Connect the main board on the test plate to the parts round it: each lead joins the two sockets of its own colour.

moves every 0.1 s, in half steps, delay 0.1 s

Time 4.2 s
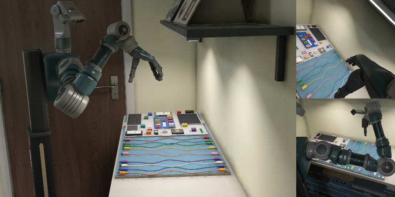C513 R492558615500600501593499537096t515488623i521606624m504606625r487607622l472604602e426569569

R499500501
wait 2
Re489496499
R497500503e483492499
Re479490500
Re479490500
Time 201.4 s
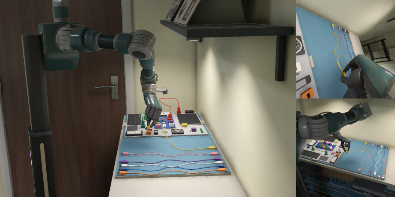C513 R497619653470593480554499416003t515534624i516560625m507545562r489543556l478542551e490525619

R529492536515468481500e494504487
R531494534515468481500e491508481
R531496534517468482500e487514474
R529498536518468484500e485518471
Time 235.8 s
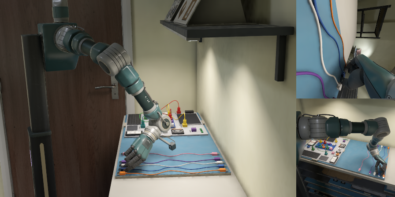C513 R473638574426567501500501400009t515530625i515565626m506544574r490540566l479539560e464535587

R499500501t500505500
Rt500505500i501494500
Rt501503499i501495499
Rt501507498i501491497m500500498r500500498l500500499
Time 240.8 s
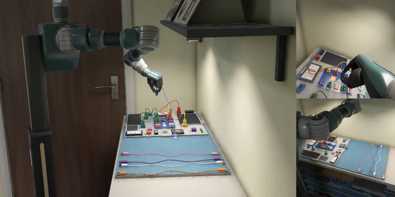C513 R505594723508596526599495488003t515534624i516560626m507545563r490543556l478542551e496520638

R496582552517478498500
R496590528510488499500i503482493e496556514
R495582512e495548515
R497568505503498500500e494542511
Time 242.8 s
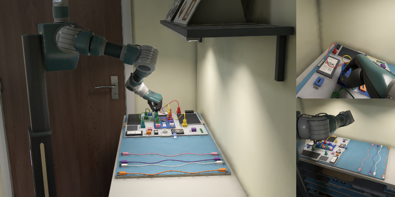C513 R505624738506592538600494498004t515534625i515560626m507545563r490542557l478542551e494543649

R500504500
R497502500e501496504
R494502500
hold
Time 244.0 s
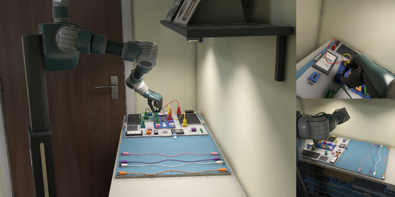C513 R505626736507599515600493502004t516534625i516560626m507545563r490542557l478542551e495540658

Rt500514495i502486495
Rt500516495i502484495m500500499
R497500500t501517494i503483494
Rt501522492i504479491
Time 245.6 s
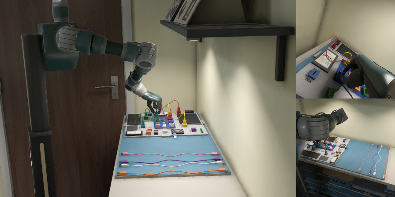C513 R505628736512599510599488505001t516536624i516560626m507545562r490543556l478542551e494541662

R500514500500500506500t503533484
R493514501499500487500
R496516501497500497500
R503516500499500514500
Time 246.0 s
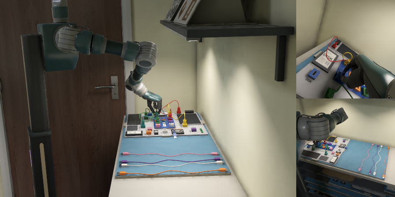C513 R505628736511599510599488505002t516536624i516560626m507545562r490543556l478542551e494540662

R500516497500500506500
R493516495499500487500
R495516497499500490500
R499516499498500504500
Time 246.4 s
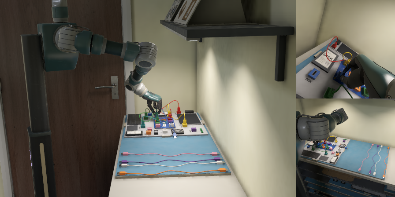C513 R505628736512599511599488505002t516535624i516559625m507545562r490543556l478542551e494541662

hold
hold
hold
R497506500t502527488i505472487e500498506
R499498501500500500500t501520493i503480492e501492504
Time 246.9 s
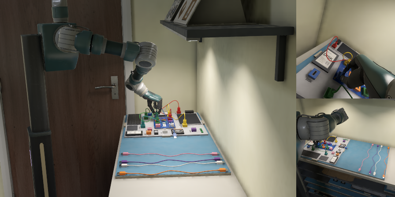C513 R505628736509599511599491505002t516535624i516559625m507545562r490543556l478542551e494540661

R499494501t501515495i503484494
R499492501t500512497i502488496
R497492500t500509498i501492498
Rt500508498m500500501
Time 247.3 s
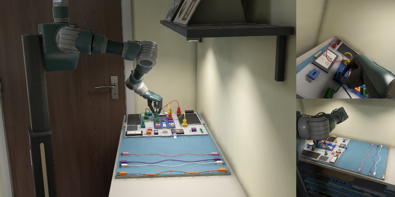C513 R505628736508599510600491505003t516534624i516559626m507545562r490543556l478542551e494539661

Ri501493498m500500502r500499501l500499501
Rt500507498i501493498m500499503r500499502l501499502
Ri501494498
Rt500504499i501497499m499500502r500499502l500500502
Rt499498499i500502499m500498504l500499503
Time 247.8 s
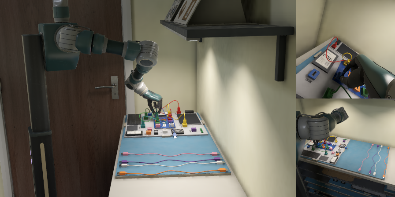C513 R505627736508599511599491505004t516533625i515560626m507544565r490542558l479541552e494539661

Rt499494499i499506499m500499507r500498506l501498504
Rm500500504l501499505
Rt500495500i499505500m500500503
Rt500498500m499500502r500500502l500500502
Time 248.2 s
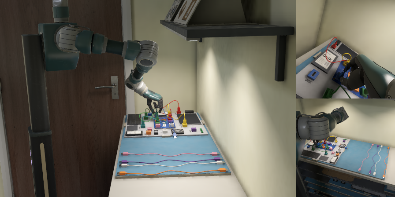C513 R505627736509599511599491505010t515529624i515565625m507543571r490540563l479539557e495538661

R497498503i500501500r500500502l500500502
R497492503m500500502
R497474500m500501502
R499454499499502499500
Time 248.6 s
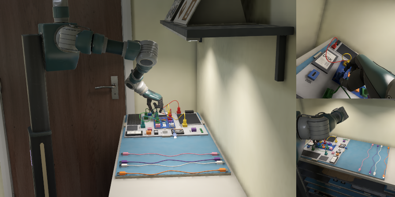C513 R505626736508599511599491505013t515527624i515566625m506543573r490540566l479539560e495538661

R499424499493502498500e509452495
R500402497487502501500e510432496
R502394490483502502500e507426496
R504398478480502502500e506428486
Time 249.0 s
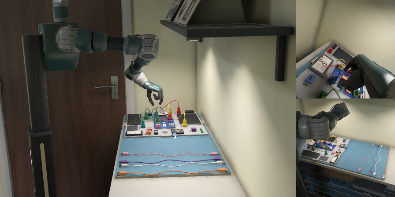C513 R505612735509599506599491504013t515527624i515567625m506544574r490540566l479539560e496529660

R511414455480502502500
R519436432480504502500e501446450
R525464414479504500500e499460442
R525488405477502502500e496474442
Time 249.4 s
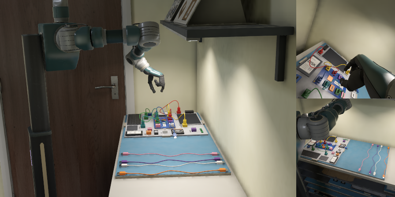C513 R508594726508599493600493504013t515527624i515567625m506544574r490540566l479539560e497516653

R525500402477502502500e493484442
R528500402477504502500e492484437
R527500401477504502500e489488437
R527500401477502502500e488490438
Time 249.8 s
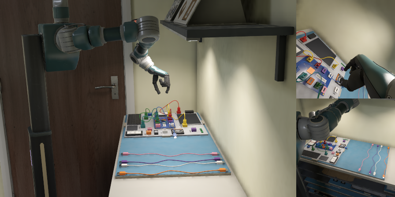C513 R514592704506597477600494503013t515527624i515567625m506544574r490540566l479539560e496511640

R527506401479502500500e486494440
R526514404480504502500e484512431
R525532408483502502500e483532440
R523550415484502501500e484548447
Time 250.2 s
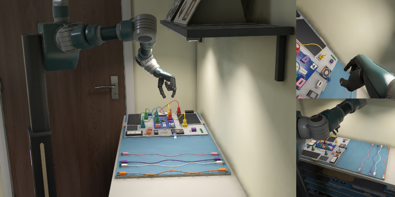C513 R520594683504593463600496502013t515527624i515567625m506544574r490540566l479539560e493510627

R518570430489502499500e487558455
R511586447493500501500
R506590462e490564480
R503586476
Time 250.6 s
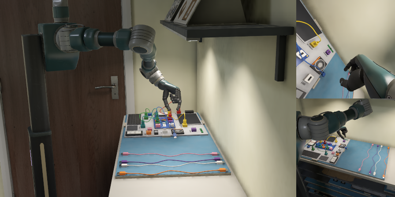C513 R524605668503590456600497501013t515527624i515567625m506544574r490540566l479539560e490521618

R499576487
R499562496
R500546500
R499530501
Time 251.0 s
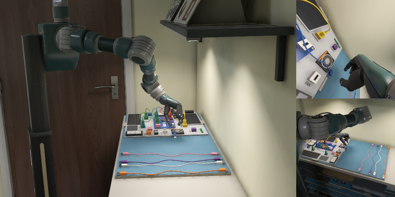C513 R525624664503589455600498501013t515527624i515567625m506544574r490540566l479539560e489531619

R497514500
hold
hold
R497498503
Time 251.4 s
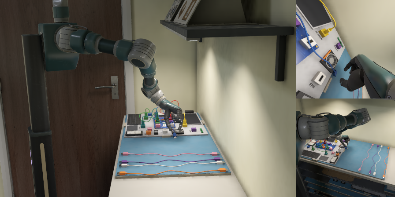C513 R525628663503589455600497501013t515527624i515567625m506544574r490540566l479539560e489534620

hold
hold
hold
R497498503
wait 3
R500510508503500500500
R503522516505500503500
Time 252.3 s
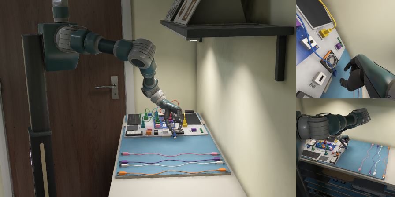C513 R525628664503589455600497501013t515527624i515567625m506544574r490540566l479539560e489534620

R503530516507500505500e503512516
R504530510
R500524506501500501500
R497514503501500501500
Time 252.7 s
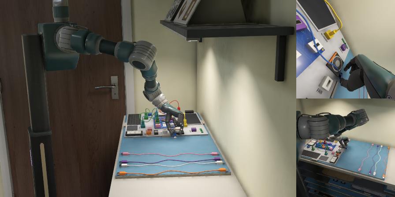C513 R526635667501591458600500501013t515527624i515567625m506544574r490540566l479539560e490536623

R499504501
hold
Rt501500501
Rt501501501i500498500
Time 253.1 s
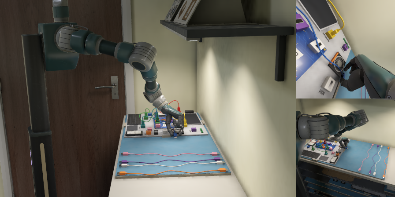C513 R526636667500591459600500501013t514527624i515567625m506544574r490540566l479539560e490538624

Rt501503500i500496500
Rt500505500
Rt500505500i500496500
Ri500496500
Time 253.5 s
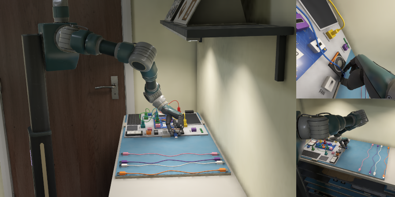C513 R526636667500591459600500501008t515531624i515564625m506544574r490540566l479539560e490538623

Rt500504500i500496500
Rt501500500i500499500
Rt501504499i501496499m500500499l500500499
Rt501509497i501492497m500500497r500500497l500500497
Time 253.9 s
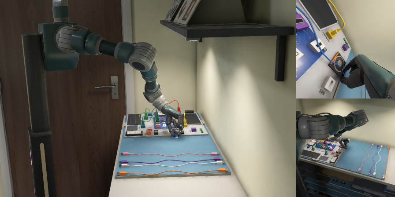C513 R526636667500591459600500501005t515533625i515562626m506544574r490540566l479539560e490538623

Rt501512496i502489496
Rm500500497r500500497l501500497
Rm500500497r500500497l501501498
Rm500500497l501501498
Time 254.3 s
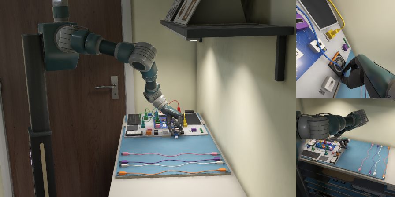C513 R526636667500591459600500501003t515534624i516561625m506544572r490540563l479539557e490538623

Rm500500497r500500497l500500498
Rm500500497r500500497l500500498
hold
Rm500500497r499501497l500501498
R497496500t501512496i502488496m500500497l500501498
R496476501t501515495i502485495
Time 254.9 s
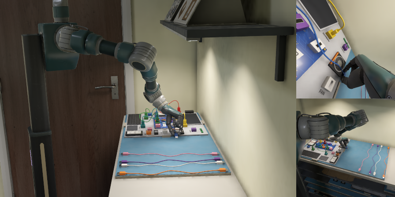C513 R526636667500591459600500501003t515535624i516561625m506544566r490540558l479540553e490538623

R497450503t501516495i502484495m500501498r500501499l500501499
R497418505507502499500m500501498r500502499l500501499e495456467
R492398510513502499500e490444456
R489388518517500501500e484446452
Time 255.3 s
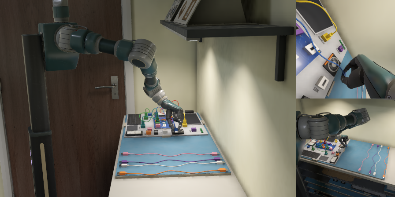C513 R526627667500592461600500501003t515535624i515561625m507545563r490541556l478542551e489533620

R487390528518500502500e483454457
R482398543520500501500e490458477
R477408558521500500500
R470428578521500500500
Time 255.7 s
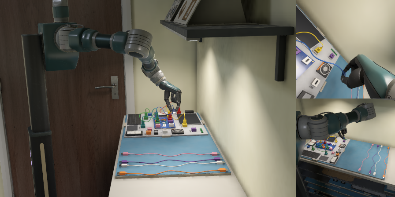C513 R524604673500596473600500501003t515535624i515561625m507545563r490542556l478542551e486522611

R465448590523500501500
R461472600523500501500e523500547
R459490601524500500500e524504557
R457498605524500500500
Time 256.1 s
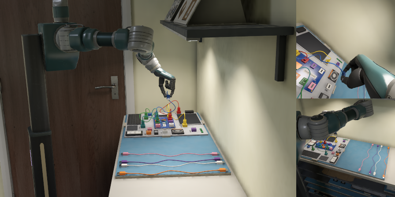C513 R519593688500599487600500501003t515535624i515561625m507545563r490542556l478542551e489519617

R459500604524500500500
R459498604523500498500e519522566
R458500603521500500500e517516570
R457500605521500500500e514518576
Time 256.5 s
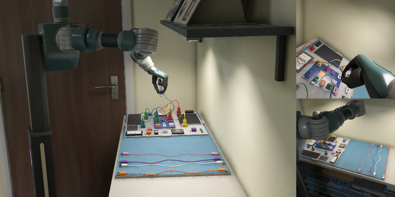C513 R510593713500600506600499501003t515535624i515561625m507545563r490542556l478542551e494523631

R459502604521500500500e508526578
R459500604518500500500e506524578
R459508601516500499500e500530584
R464536589510500499500e494540580
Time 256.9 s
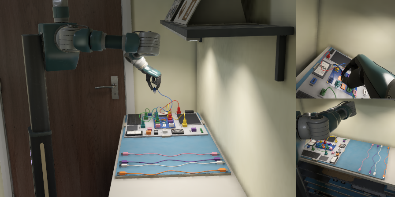C513 R502593736500598520600500500003t515535624i515561625m507545563r490542556l478542551e497527648

R472568571e489548572
R482588546e486554550
R489590526e484554533
R491580511e486546518
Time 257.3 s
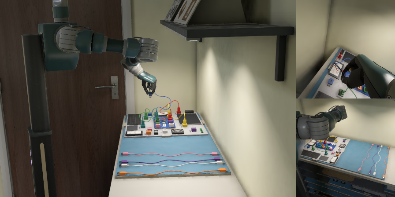C513 R496605751500597524600500500003t515535624i515561625m507545563r490542556l478542551e495537663

R494566505e488538511
R497548503e491528505
R497532500e494518503
R497516500
